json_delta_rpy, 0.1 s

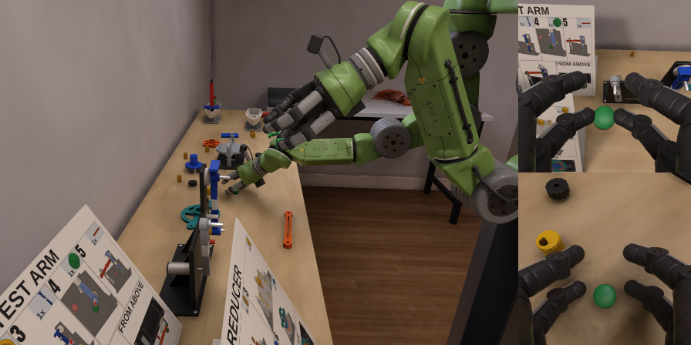R 655 -360 829, 59 -49 -64, -64 -77 0, 32, tips 18 -24 147, 18 24 146, -18 25 146, -18 -25 146. L 539 216 1194, 79 1 -62, 1 -100 0, 33, tips 18 25 147, 18 -24 147, -18 -16 145, -18 16 145. Base. Camera 565 817 1375, 0 -92 -39, -100 -2 3

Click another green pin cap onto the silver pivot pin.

{"right": {"position": {"x": -2.8, "y": 2.2, "z": 0.1}}}
